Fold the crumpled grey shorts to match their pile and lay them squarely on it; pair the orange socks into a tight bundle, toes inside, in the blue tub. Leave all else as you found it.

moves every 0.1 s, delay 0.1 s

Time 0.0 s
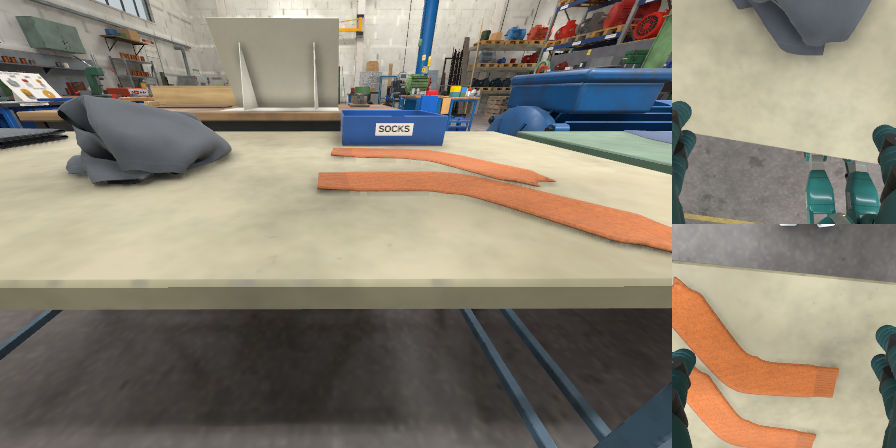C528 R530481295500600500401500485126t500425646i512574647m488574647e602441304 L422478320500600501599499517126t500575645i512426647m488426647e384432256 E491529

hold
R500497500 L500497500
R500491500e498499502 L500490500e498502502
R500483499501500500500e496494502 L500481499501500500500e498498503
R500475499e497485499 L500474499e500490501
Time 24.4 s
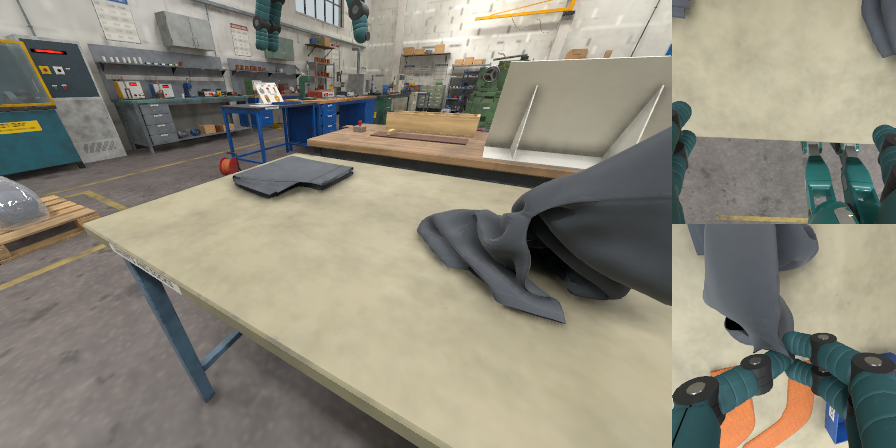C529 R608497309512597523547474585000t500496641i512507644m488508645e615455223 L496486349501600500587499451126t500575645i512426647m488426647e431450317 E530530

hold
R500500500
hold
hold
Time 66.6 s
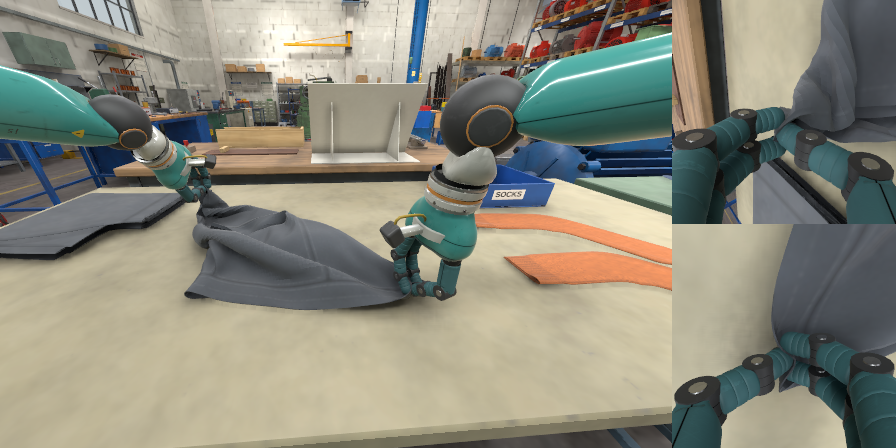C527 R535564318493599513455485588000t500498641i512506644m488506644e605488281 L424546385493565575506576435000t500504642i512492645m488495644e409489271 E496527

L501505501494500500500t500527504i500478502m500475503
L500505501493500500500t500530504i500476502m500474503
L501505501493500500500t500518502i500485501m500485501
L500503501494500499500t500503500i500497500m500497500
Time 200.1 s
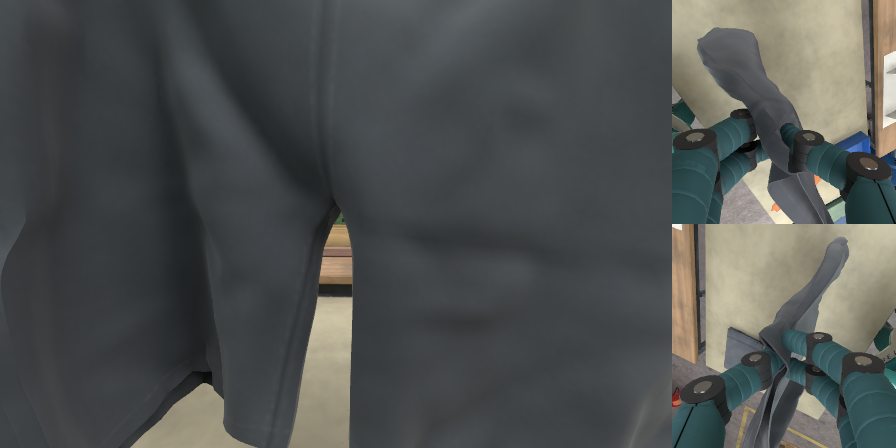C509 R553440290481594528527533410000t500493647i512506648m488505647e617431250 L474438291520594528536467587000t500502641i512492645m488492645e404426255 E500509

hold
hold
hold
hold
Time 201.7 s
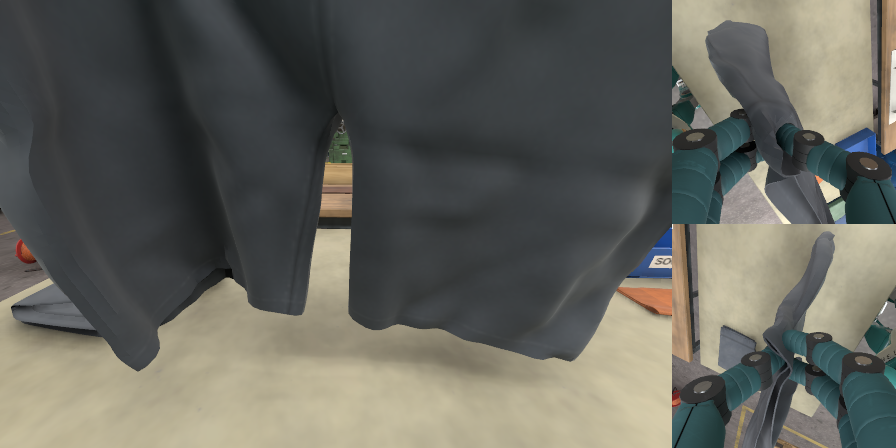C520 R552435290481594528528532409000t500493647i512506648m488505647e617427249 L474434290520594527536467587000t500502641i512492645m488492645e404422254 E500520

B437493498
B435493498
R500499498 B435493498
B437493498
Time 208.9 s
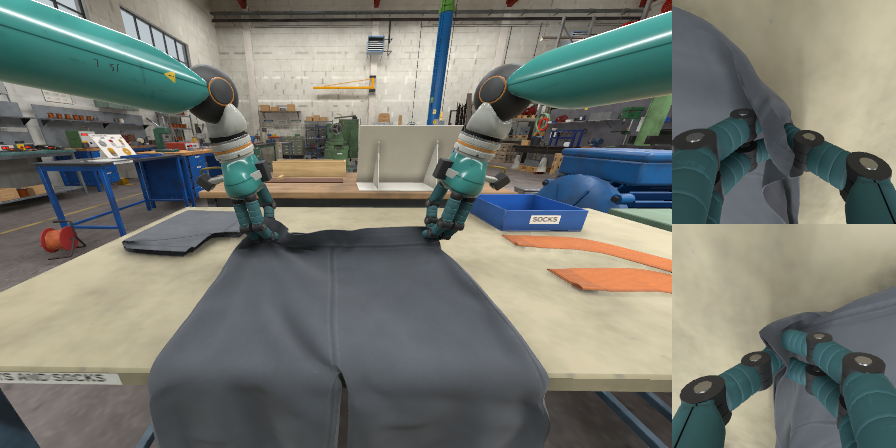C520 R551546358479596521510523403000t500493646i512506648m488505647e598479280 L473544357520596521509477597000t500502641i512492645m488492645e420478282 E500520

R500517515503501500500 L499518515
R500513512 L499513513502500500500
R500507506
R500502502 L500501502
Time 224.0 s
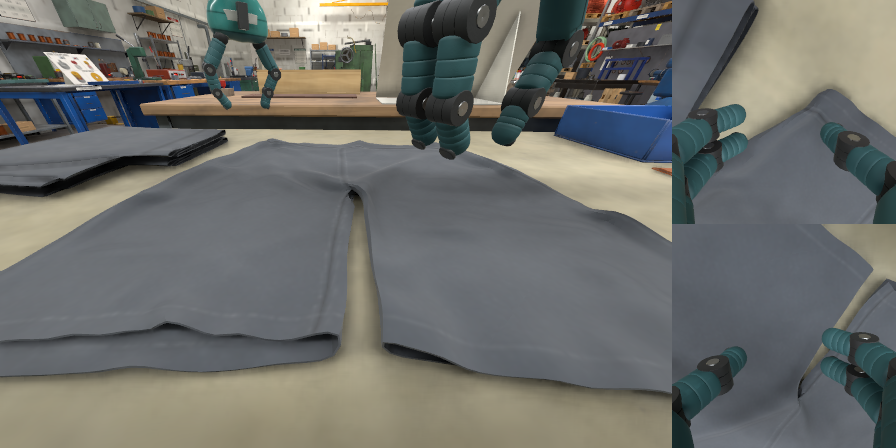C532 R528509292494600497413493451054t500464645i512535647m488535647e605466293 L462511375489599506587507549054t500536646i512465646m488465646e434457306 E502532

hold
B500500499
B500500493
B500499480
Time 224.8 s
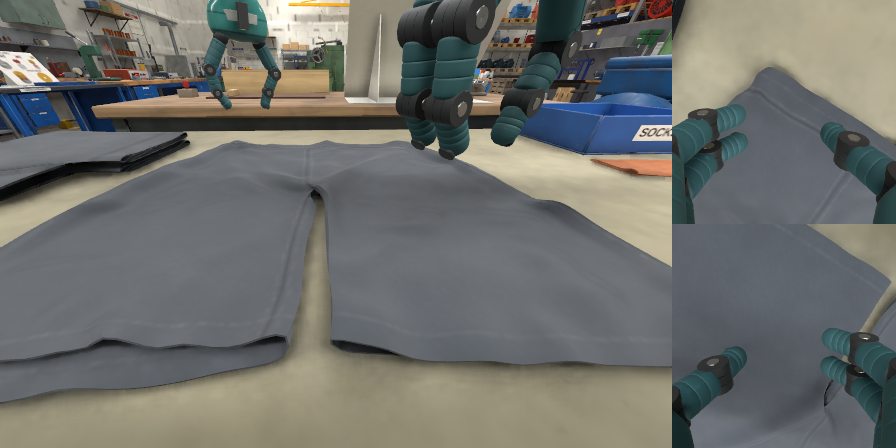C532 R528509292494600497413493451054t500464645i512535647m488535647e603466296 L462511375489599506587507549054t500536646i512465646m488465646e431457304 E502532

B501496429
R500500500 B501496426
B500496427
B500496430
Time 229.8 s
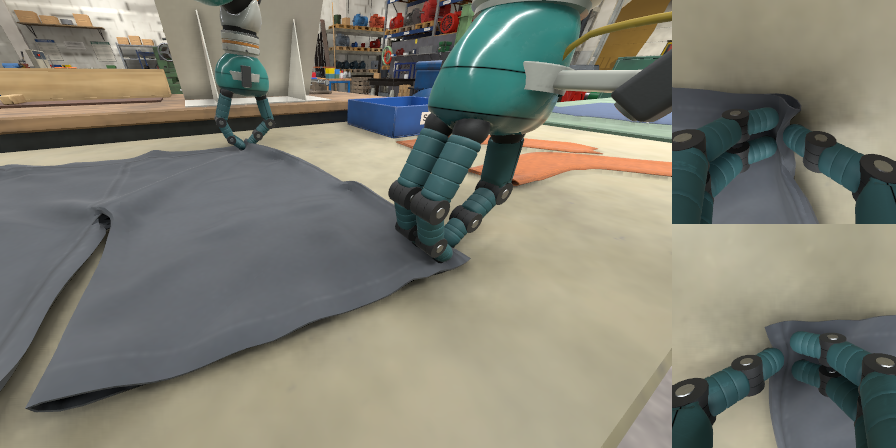C532 R528532292490599494412488453000t500494639i512510643m488510642e608481289 L459530375488599499587512547000t500505639i512490642m488490642e438467307 E502532

R499501499t500514493i500487495m500487495 L499501499t500485492i500514494m500515494
R498501499t500514493i500487495m500487495 L498501499500500501500t500484492i500515494m500516494
R498501499499500501500t500515491i500486494m500486494 L498502499t500483490i500516493m500516493
R498502500t500516491i500485494m500486494 L498502499
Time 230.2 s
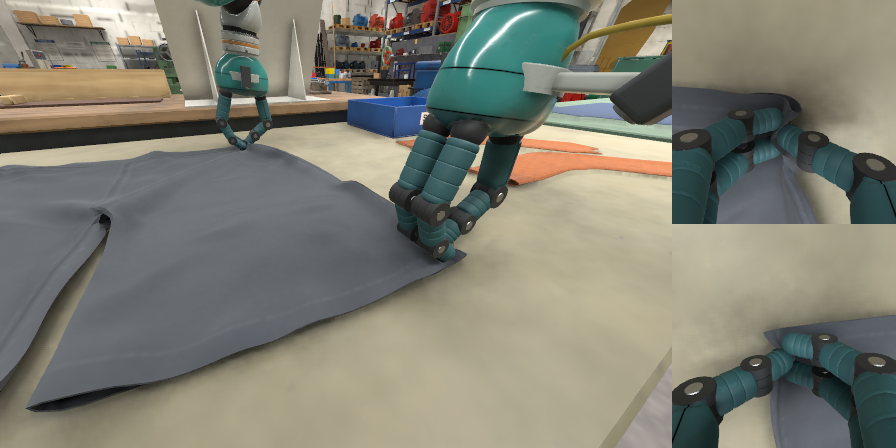C531 R527532291489599494412487453000t500498639i512507642m488507642e608481289 L458530375486599498587513547000t500504640i512492643m488492643e438467307 E502532

R498502500m500486494 L497503499i500516493m500517493
R498502499t500517490i500485493 L497503499499500501500
Ri500485493m500485494 Lt500482490
Rt500518489m500485493 Li500517492m500517492
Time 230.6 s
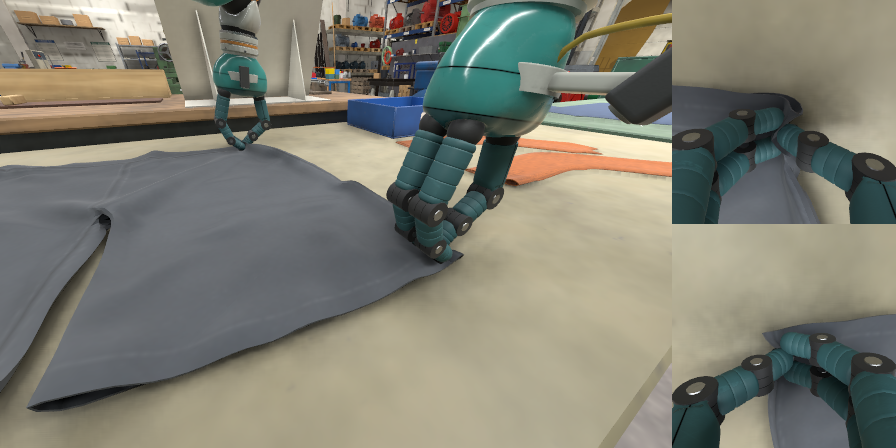C531 R526532291488599493413486453000t500498640i512506643m488506643e607482290 L458530375485599498587514547000t500504640i512492644m488492644e438467307 E502532

Ri500484493
Ri500484492m500484492 Lt500481489
hold
Lm500518491
Li500518491
R499499500 L499501500
R499491500500499500500 L499496500502501499500
R499483499t500519489 L498490500504501499500t500481488
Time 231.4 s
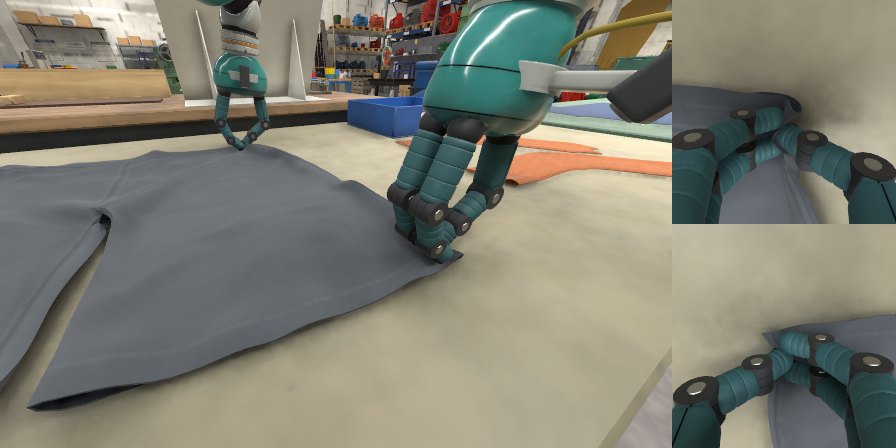C531 R526532291488599493413486453000t500498640i512505643m488506643e607481290 L457530374485599497587514547000t500504641i512492644m488492644e438467307 E502532

R499478499500499500500 L498486500504500499500
R498476499500499500500t500519488i500484492 L499484499504500499500
R496474498m500483492 L497482498505500499500
R494471497i500483491 L495481497505500499500
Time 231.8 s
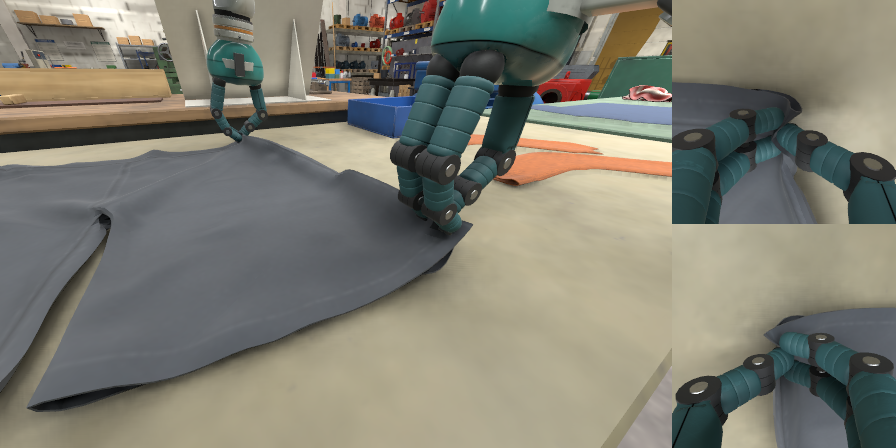C532 R526523290488599493413486452000t500498641i512505644m488506644e606477291 L457525374486599503588511547000t500504641i512492644m488492644e431464306 E502532

R493470496 L495481497505501499500
R493470496t500517489m500483491 L495482497505501499500
R491471495i500486493m500487493 L494482497506500499500
R489472494 L493483496506500499500
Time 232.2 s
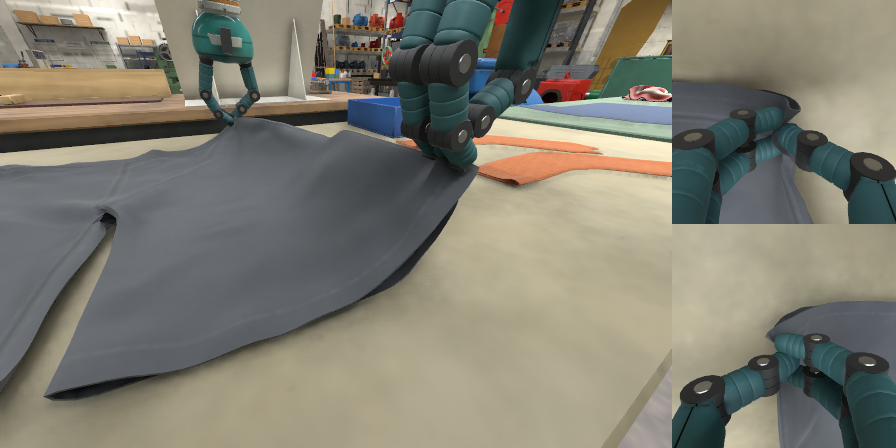C532 R523510289488599493413486452000t500502639i512502642m488501642e603470294 L455517373487599511588506547000t500504641i512492644m488492644e422459303 E502532

R488473493t500516490 L492483495505500499500
R487473493i500485493m500486493 L491483495505500499500
R486474492i500485492 L490483494505500499500
R485476492t500517489i500484492m500485492 L489485494505500499500
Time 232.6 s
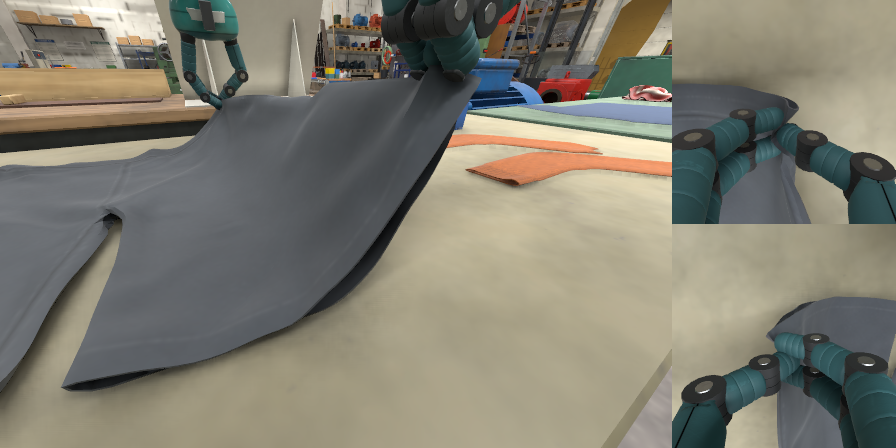C532 R518498286488599493413486452000t500503640i512502643m488501643e596462298 L452509371489597520588501547000t500504641i512492644m488492644e414456300 E502532

R484476491 L489485494506500499500
R483476490i500484491m500485491e480478505 L489485493506500499500
R481478489t500518488i500483491m500484491 L488486493505500499500
R480480489 L486488492505499499500
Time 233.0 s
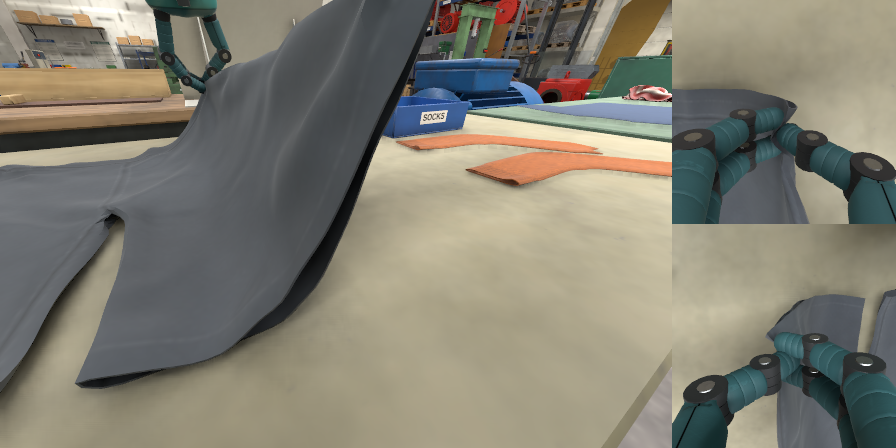C532 R511488282488599493413486452000t500503640i512502643m488501643e587454301 L447503369490595528588495547000t500504641i512492644m488492644e405453295 E502532

R480481489 L486489492505499499500
R479481489 L486488492505500499500
R478483488t500519487 L486489492505500499500
R477485487 L484491491506499499500
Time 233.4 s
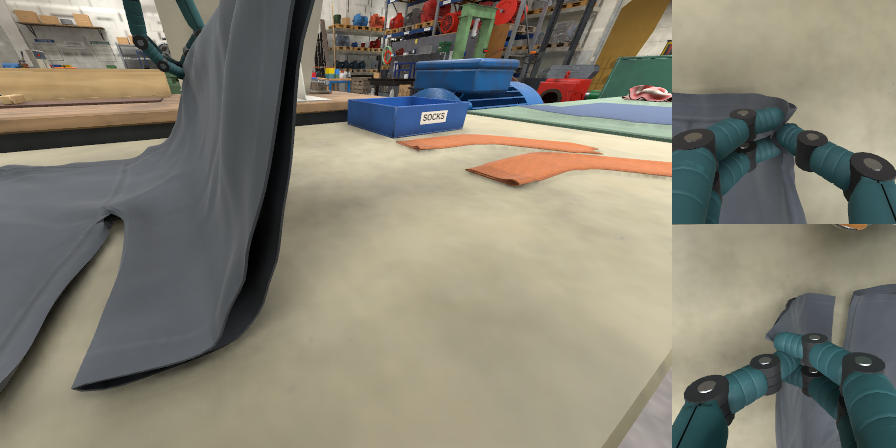C532 R502479278488599493413487452000t500503641i512501644m488501644e576446302 L441497365491593535588491547000t500504641i512492644m488492644e397450289 E502532

R477485486499499501500 L484492491506499499500
R477486487i500482490m500483490 L485492491505500499500
R479489488 L486493492
R481493489 L487495493501500499500
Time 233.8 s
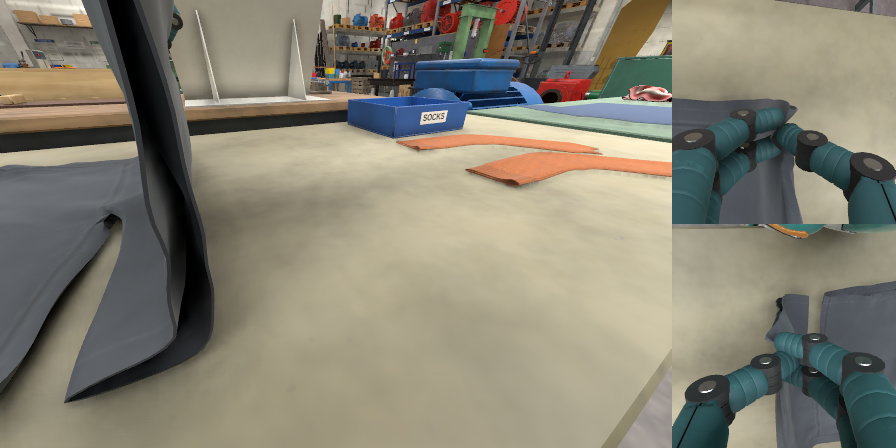C532 R492473272488599493414486452000t500503641i512501644m488501644e565440302 L435493362492590543587485547000t500504641i512492644m488492644e389449282 E502532

R481493489 L487496493
R484494491 L489497494
R491497495 L495498497
hold
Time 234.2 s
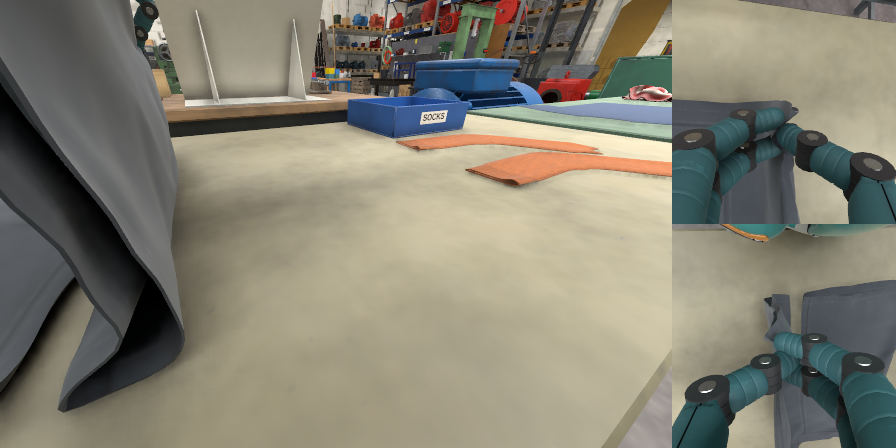C532 R484470268488599493414486452000t500503641i512501644m488501644e556437300 L430492359493589544587484547000t500504641i512492644m488492644e385448277 E502532

hold
hold
hold
L499500500501500500500
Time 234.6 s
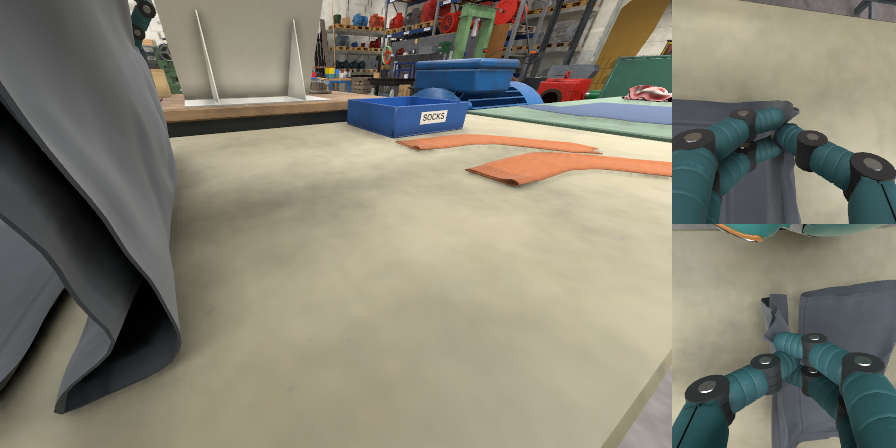C532 R484470267488599493414486452000t500503641i512501644m488501644e555436300 L429491359493590544587484547000t500504641i512492644m488492644e385448277 E502532

L499500501
hold
hold
hold
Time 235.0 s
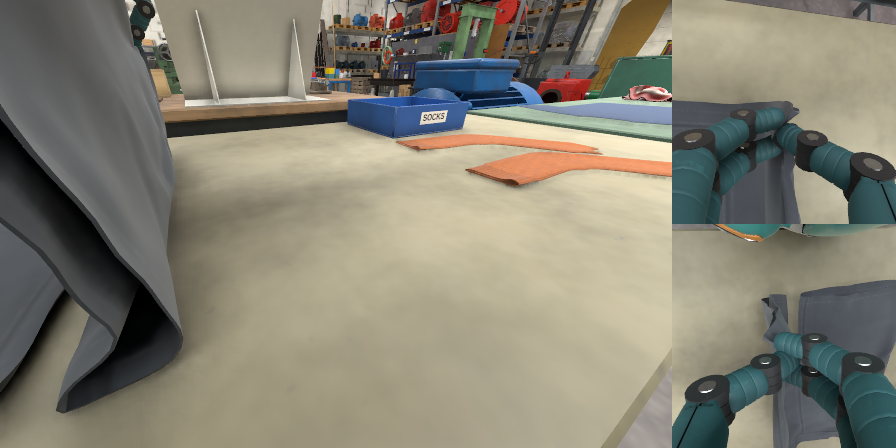C532 R484470267488599493414486452000t500503641i512501644m488501644e555436300 L429491359493589545587484546000t500504641i512492644m488492644e385448276 E502532

hold
B499502500
B495508500
B490517500
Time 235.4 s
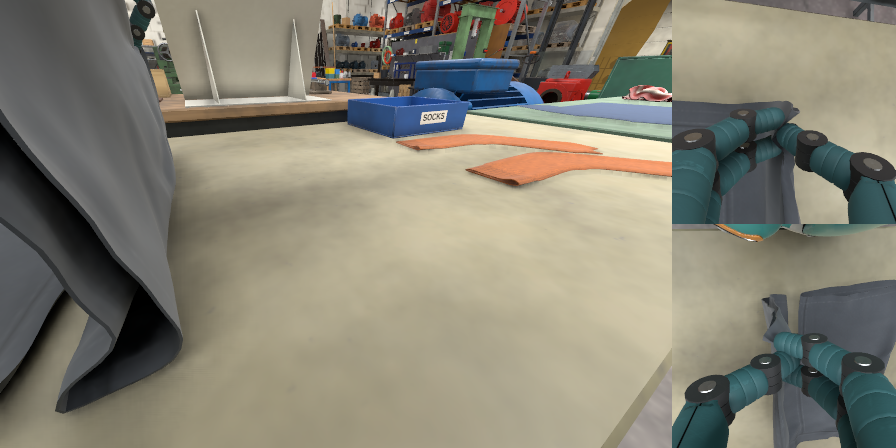C532 R484470267488599493414486452000t500503641i512501644m488501644e555436300 L429491359493589545587484546000t500504641i512492644m488492644e385448276 E502532

B485524500
B482529500
B481531500
B482531500
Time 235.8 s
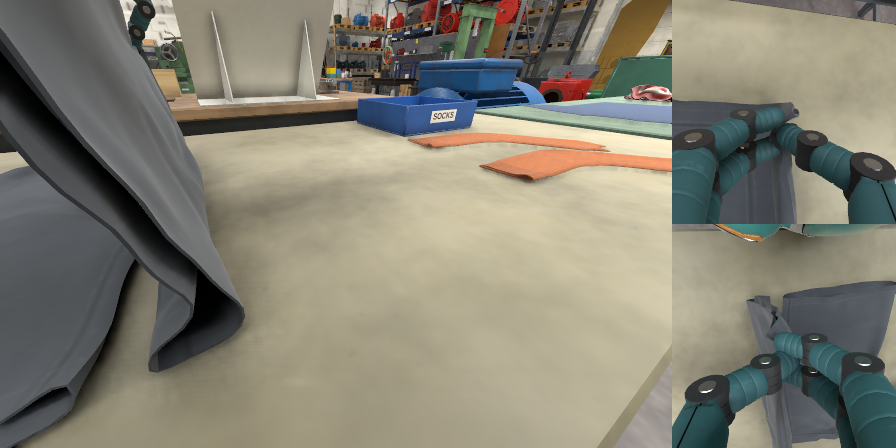C532 R484470267488599493414486452000t500503641i512501644m488501644e555437300 L429491359493589545587484546000t500504641i512492644m488492644e385448276 E502532

B483528500
B486522500
B491515500
R503499501500500500500 B496507500
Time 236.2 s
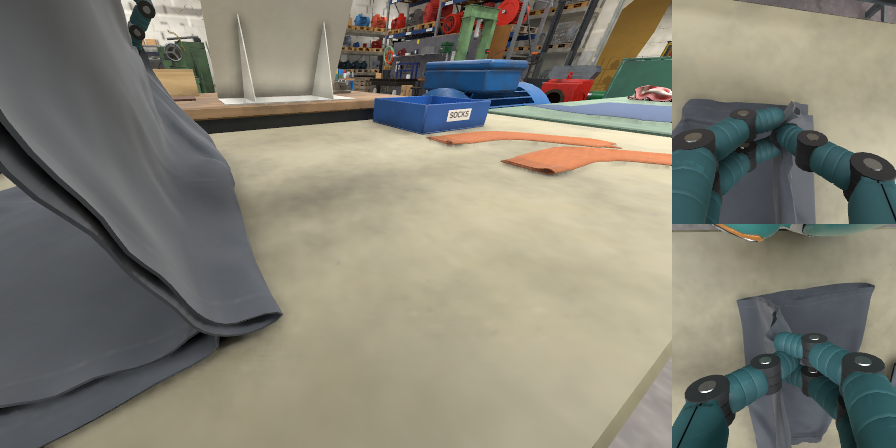C531 R483470267488599493414486452000t500503641i512501644m488501644e556437300 L429491359493589545587484546000t500504641i512492644m488492644e385448276 E502532

hold
hold
hold
hold
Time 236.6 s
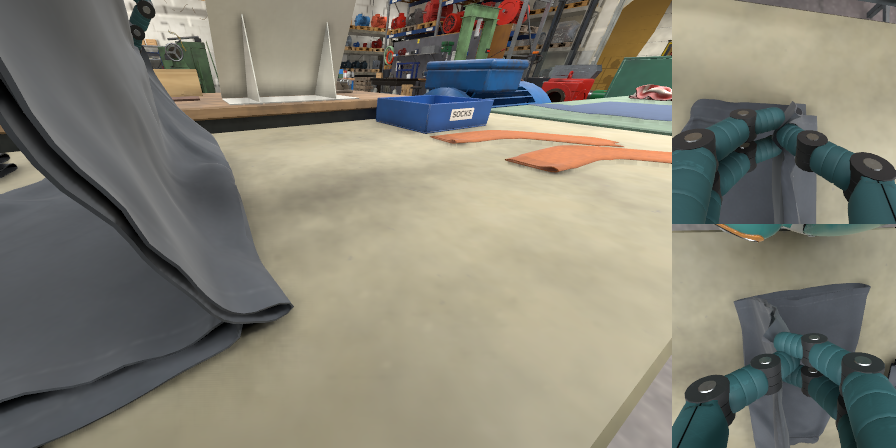C532 R484470267488599493414486452000t500503641i512501644m488501644e555436300 L429491359493589545587484546000t500504641i512492644m488492644e385448276 E502532

hold
hold
hold
hold
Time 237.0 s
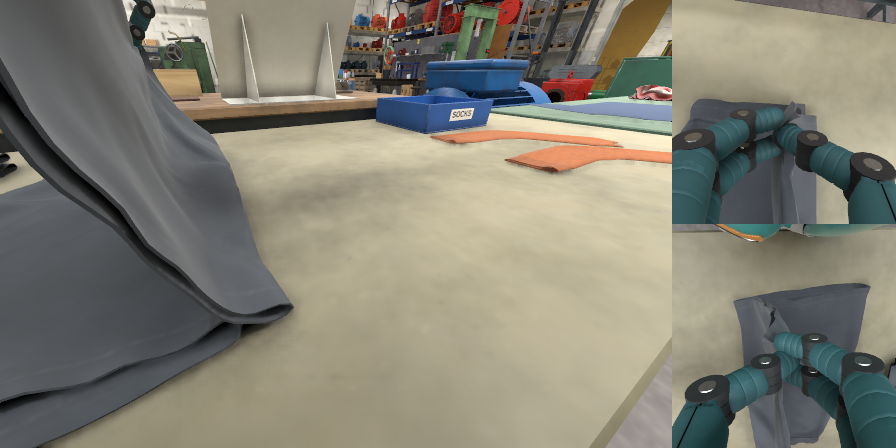C532 R484470267488599493414486452000t500503641i512501644m488501644e555436300 L429491359493589545587484546000t500504641i512492644m488492644e385448276 E502532

hold
hold
hold
hold
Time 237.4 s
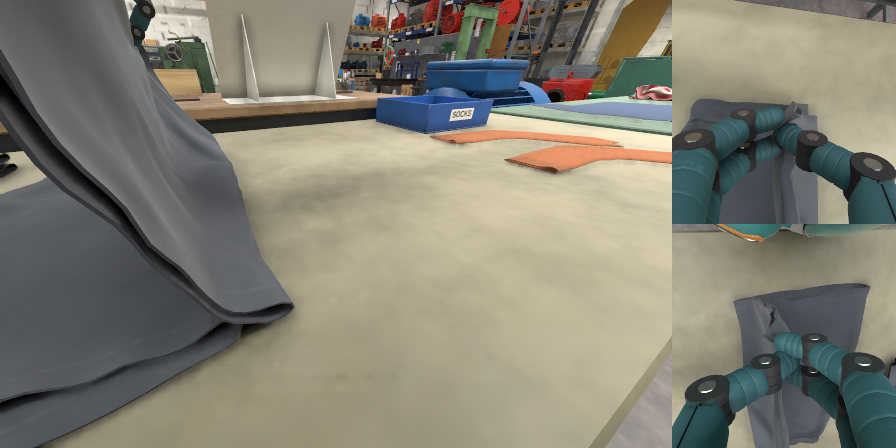C532 R484470267488599493414486452000t500503641i512501644m488501644e555436300 L429491359493589545587484546000t500504641i512492644m488492644e385448276 E502532

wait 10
R501500501 L501500501
R502500501 L502500501 B499501500
R503500502 L503500502 B498503500
R503500502 L503500502 B497504500
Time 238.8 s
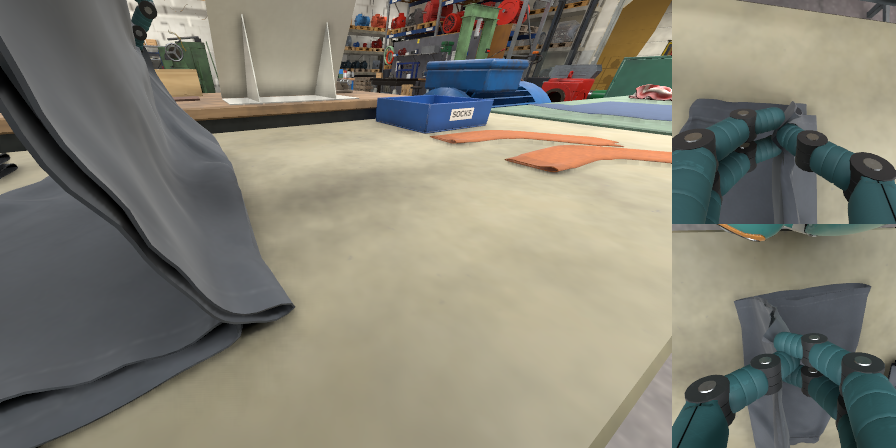C532 R484470268488599493414486452000t500503641i512501644m488501644e556436300 L430491359493589545587484546000t500504641i512492644m488492644e385448277 E502532

R504500502 L503500503 B497504500
R505500503 L505500503 B496505500
R507500504 L507499504 B496506500
R507500504 L506500505 B495506500
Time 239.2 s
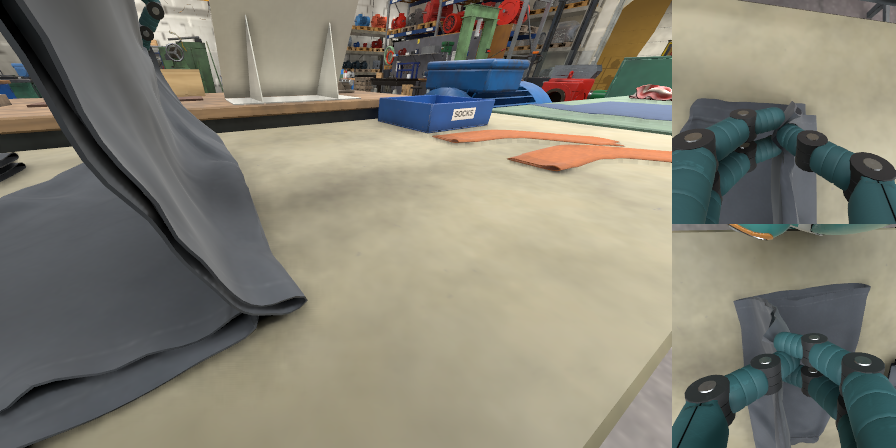C532 R486470269488599493414486452000t500503641i512501644m488501644e558437301 L432491360493589545587484546000t500504641i512492644m488492644e386448278 E502532

R507499505 L506500505 B495507500
R508499506 L508500505 B494508500
R509500506 L509500506 B494509500
R509500506 L509500507 B493509500
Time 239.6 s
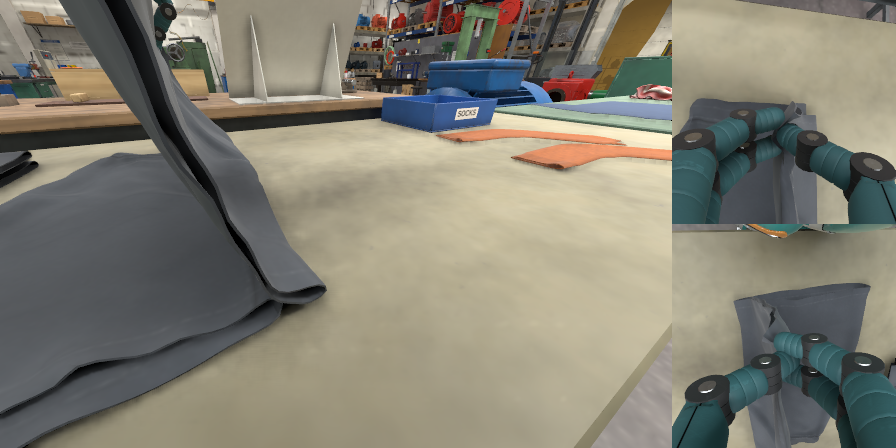C532 R489470271488599493414486452000t500503641i512501644m488501644e562438301 L435491363493589545587484546000t500504641i512492644m488492644e389449281 E502532

R510500507 L510500507 B492510500
R511500507 L511500507 B492510500
R511500507 L512500508 B492511500
R512500508 L512500509 B492512500
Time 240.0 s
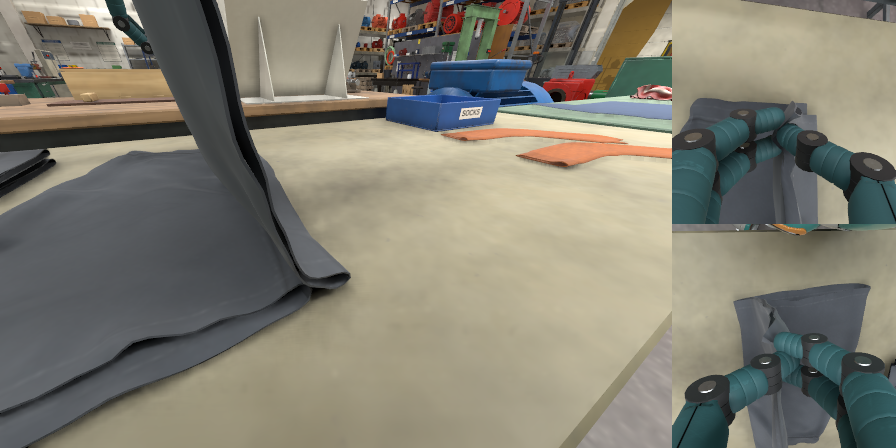C531 R494470274488599493414486452000t500503641i512501644m488501644e566440302 L439491366493589545587484546000t500504641i512492644m488492644e393449285 E502532

R513500509 L512500509 B491512500
R512499509 L512500508 B491512500
R513499509 L513500508 B490513500
R514500509 L514500509 B490513500
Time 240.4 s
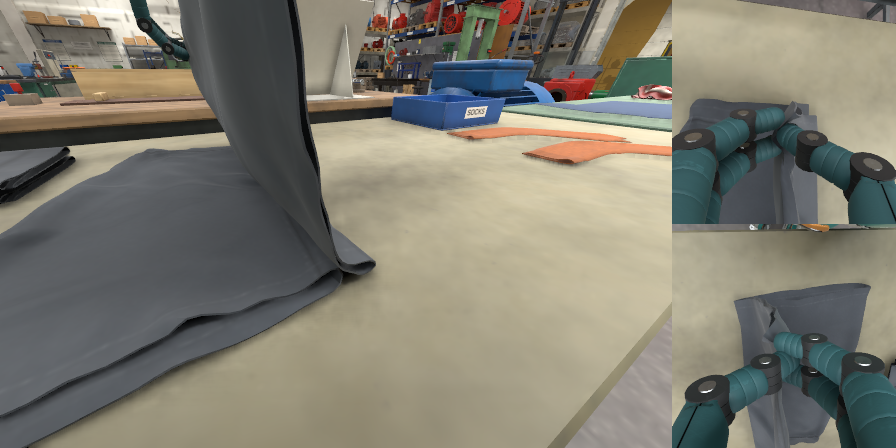C532 R499470278488599493414486452000t500503641i512501644m488501644e572441302 L445491370493589545587484546000t500504641i512492644m488492644e398450290 E502532

R514500509 L513500510 B490513500
R514500509 L514499510 B490513500
R514500510 L515500510 B490514500
R514500510 L514500510 B489514500
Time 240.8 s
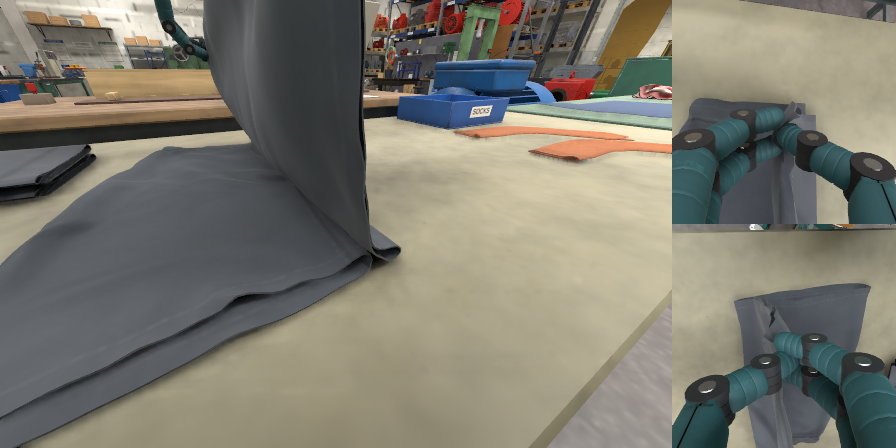C532 R505470282488599493414486452000t500503641i512501644m488501644e578443302 L451491374493589544587484546000t500504641i512492644m488492644e404450294 E502532

R514500510 L513500510 B489514500
R514500509 L514500509 B490514500
R515499509 L515499510 B490514500
R514500510 L515500511 B490514500
